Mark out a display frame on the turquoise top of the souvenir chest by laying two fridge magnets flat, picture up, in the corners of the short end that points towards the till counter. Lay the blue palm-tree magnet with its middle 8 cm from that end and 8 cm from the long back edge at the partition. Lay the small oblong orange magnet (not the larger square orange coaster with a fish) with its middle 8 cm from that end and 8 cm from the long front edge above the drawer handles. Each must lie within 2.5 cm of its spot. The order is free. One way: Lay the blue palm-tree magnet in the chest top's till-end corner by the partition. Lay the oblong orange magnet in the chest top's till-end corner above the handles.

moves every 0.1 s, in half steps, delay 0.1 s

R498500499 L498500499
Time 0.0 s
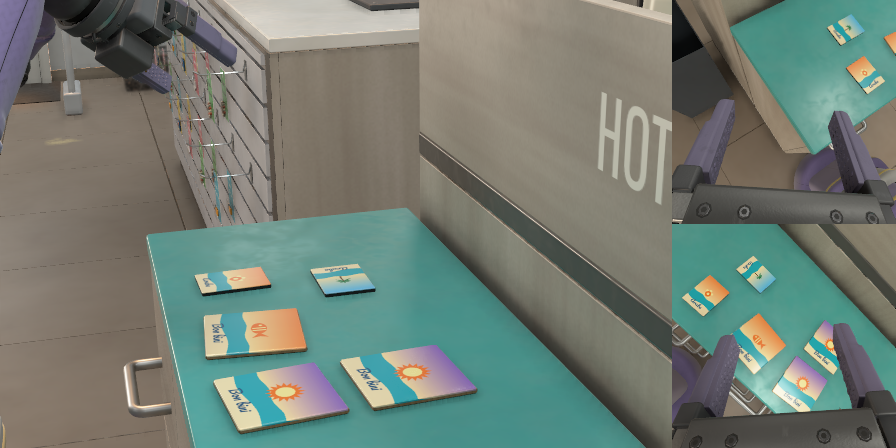C518 R470542488558561553581462455068e422557434 L453549588573560468459503409068e384561619

R498504499 L498504499
R498516499e499512497 L497516501e492506506
R498532499e499528496 L497532501e486514510
R498546499e501542498 L498546499e487528508
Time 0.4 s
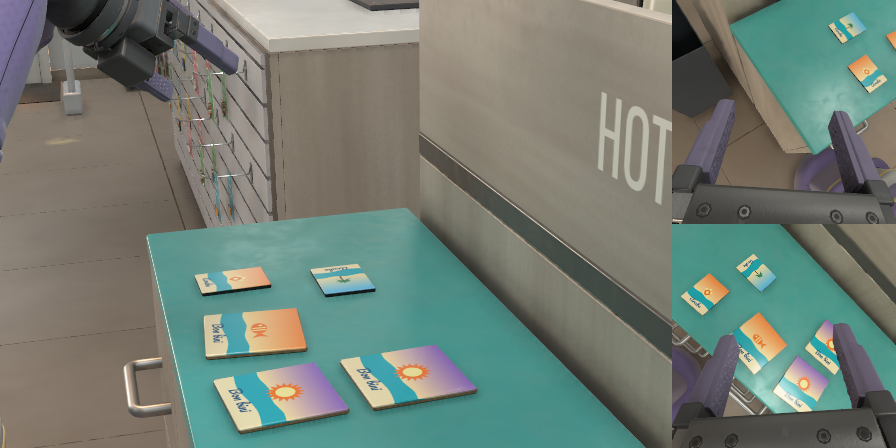C518 R470545488558561553581463455068e422558434 L453551588573560469459502409068e383562619

R498550499500500500500e501550503 L498552499500500500500e490536505
R498548499e503548503 L496548501e492538504
R496544499e504544501 L496542501e496536505
R496540499e504542499 L498540499e501534504
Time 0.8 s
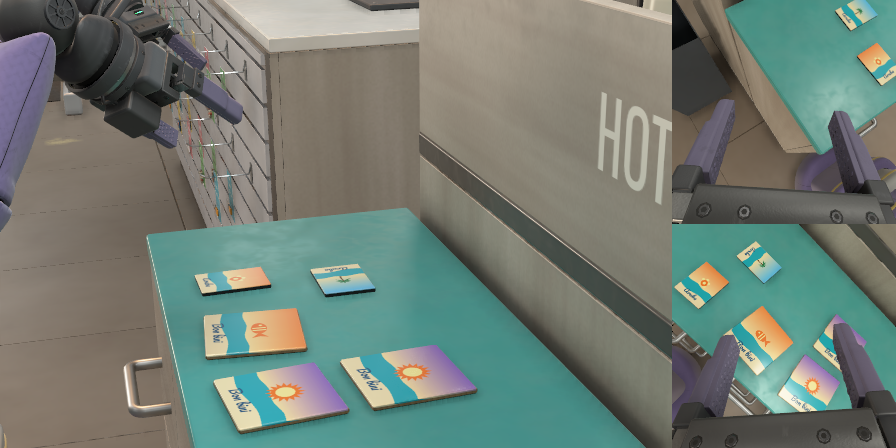C518 R471556488558562553581463455068e422569434 L453562588573560469459502409068e380570621

R496538499e506540500 L498538499e501534504
R496538499e506540500 L496538501e501536504
R496536499e507538498 L496536501e501534504
R496524499e508526496 L496526499e502524507
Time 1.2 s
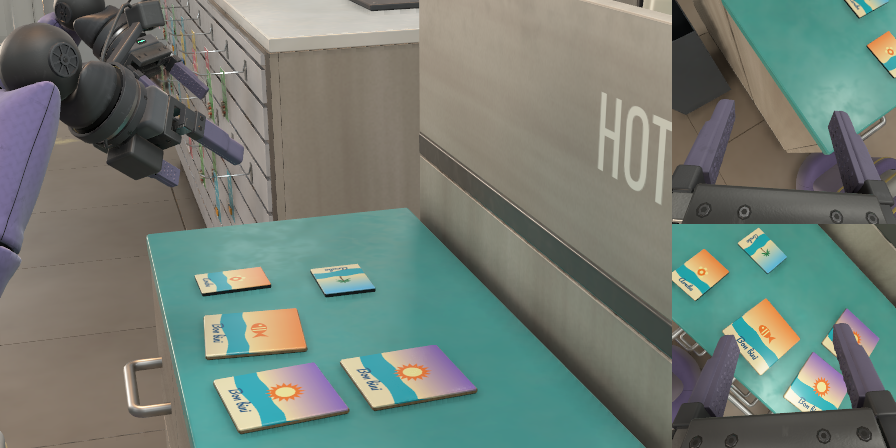C518 R470565488558562553581463455068e423579434 L453571588573561469459502409068e380578622

Le503508505
L496500501
hold
R497502501
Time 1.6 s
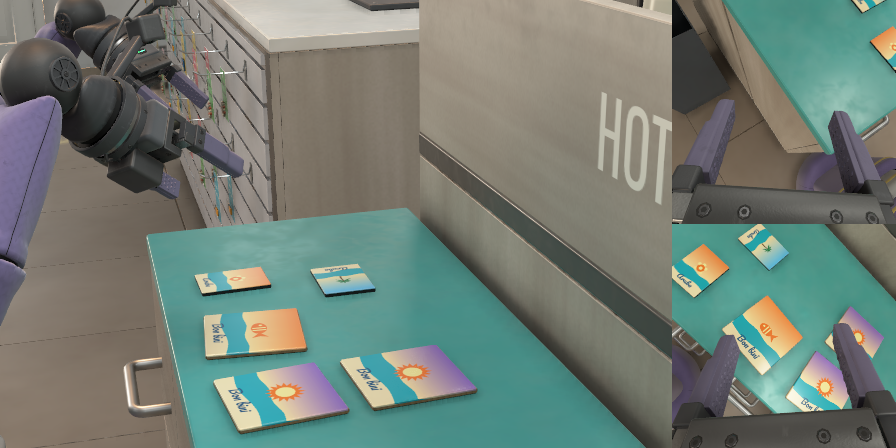C518 R470567488558561553581463455068e424582434 L453573588573560469459502409068e380581623

hold
hold
R505504510497496501500
R514510521496490505500
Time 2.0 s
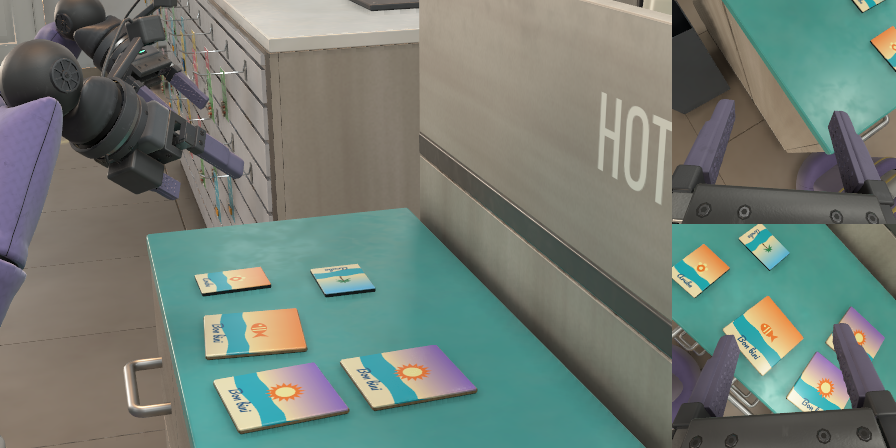C518 R470568489558562553581463455068e424582434 L453573588573560468459502409068e380581623

R517514525496488507500
R515512526496490507500
R515510526496490505500
R514512521496490505500
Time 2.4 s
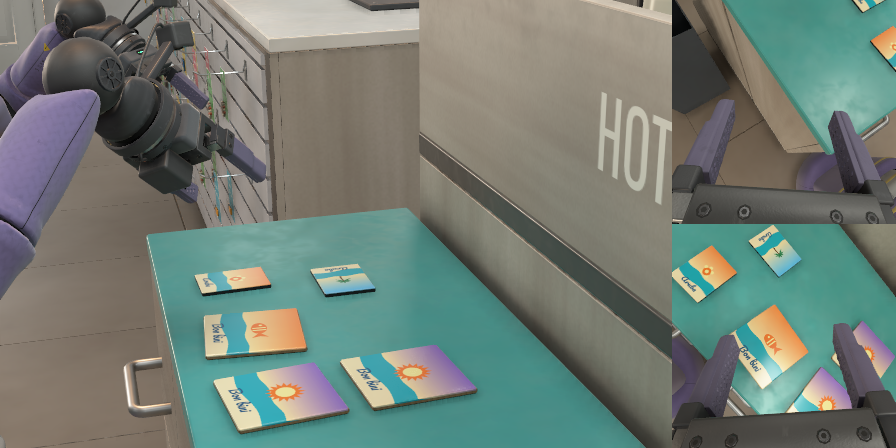C518 R474570494550567555586465463068e424574432 L453574588573560469459502409068e380581623

R515512520496490505500
R525518532495486509500
R539528553491478516500
R545536568487472519500
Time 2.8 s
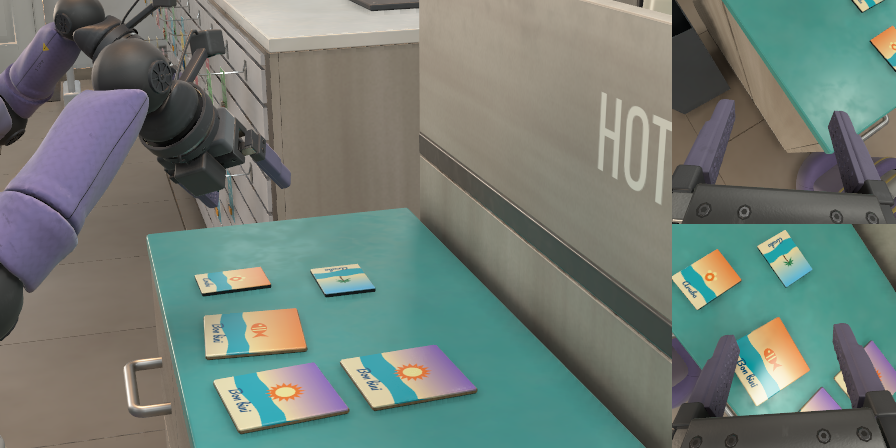C518 R480574501540571557592470473068e431571435 L453573588573560469459502409068e380581623

R544536570486470516500
R543538567486472516500
R544542565488472517500
R543548561488472517500
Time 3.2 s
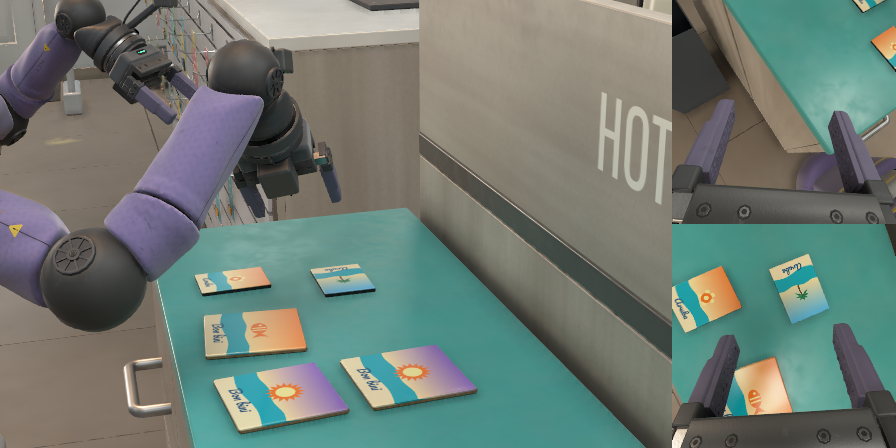C518 R491583516516581556598482497068e450577454 L453574588573560469459502409068e380581623

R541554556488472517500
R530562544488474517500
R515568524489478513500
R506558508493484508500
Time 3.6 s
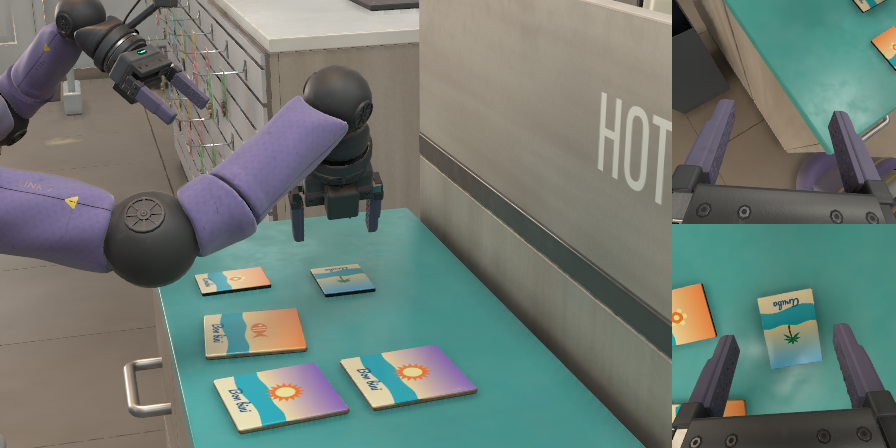C518 R499596527493587549598497519068e458575473 L453574588573560469459502409068e380581623

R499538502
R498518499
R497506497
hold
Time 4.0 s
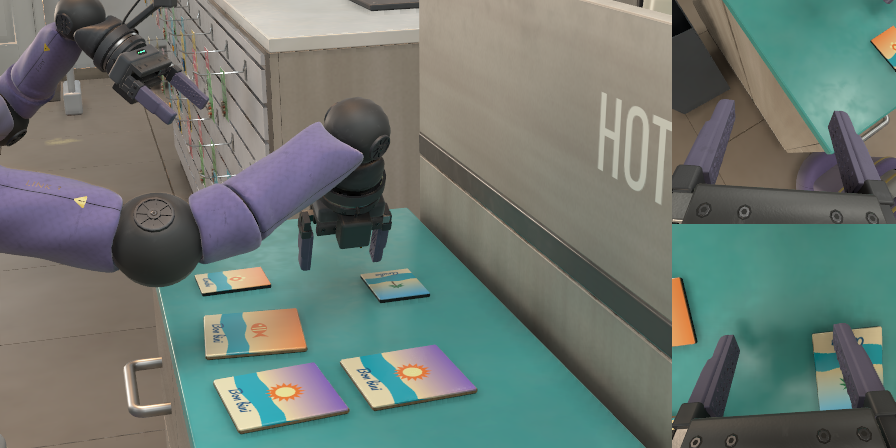C518 R499603528489588547597500524068e458577477 L453574588573560468459502409068e380581623

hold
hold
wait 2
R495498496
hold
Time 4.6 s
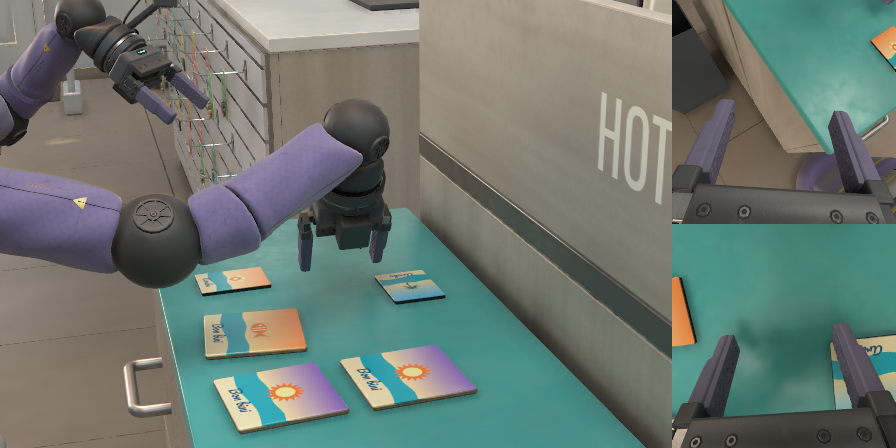C518 R499603528489588547597500524068e458577477 L453574588573560468459502409068e380581623

hold
R499498497
R508496494502506501500
R520496490504512501500
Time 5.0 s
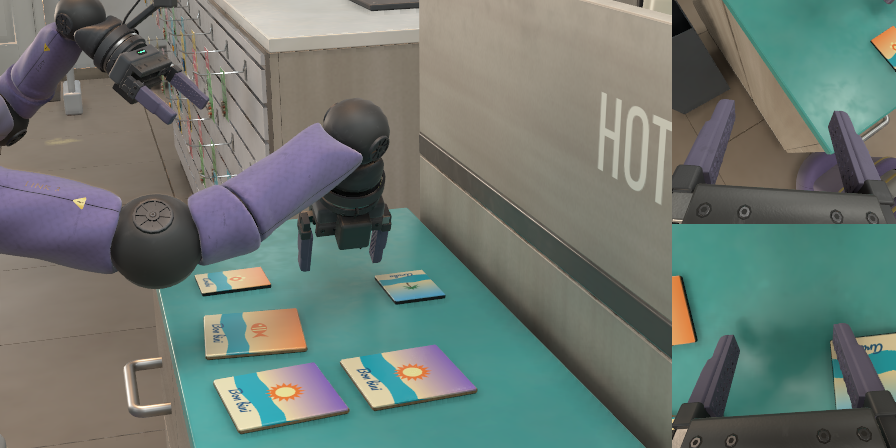C518 R499603528489588547597500523068e458577477 L453574588573560468459502409068e380581623

R537496485508520501500
R551498481511528499500
R556498478511532499500
R556498478508530501500
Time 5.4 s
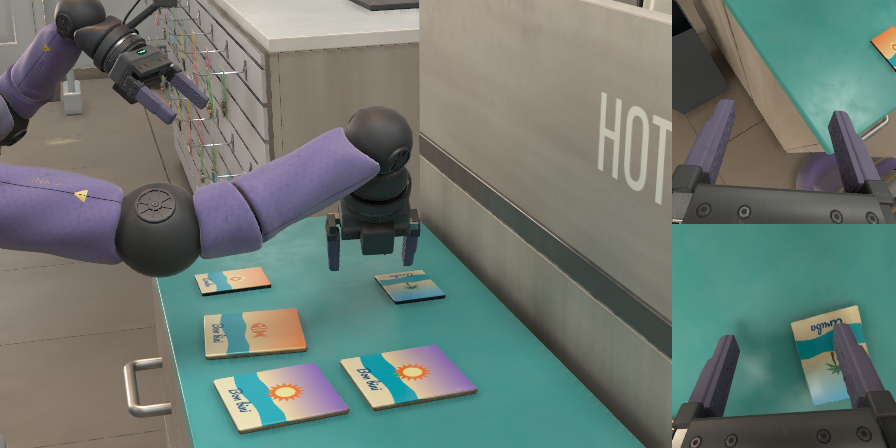C518 R509602524497585553600500506068e459575478 L453574588573560468459502409068e380581623

R539500485506520500500
R518500491504512499500
R506500494
hold
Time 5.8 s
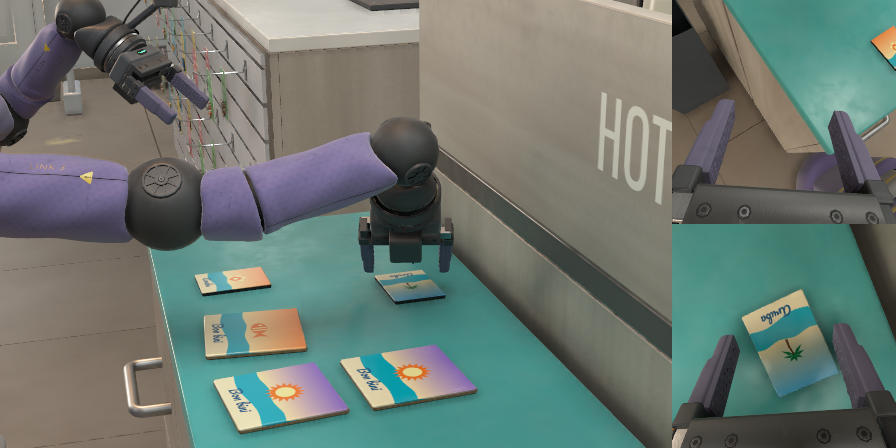C518 R517603522504582557600500493068e460570482 L453574588573560468459502409068e380581622

hold
hold
hold
R491510495500502500500
R490520492
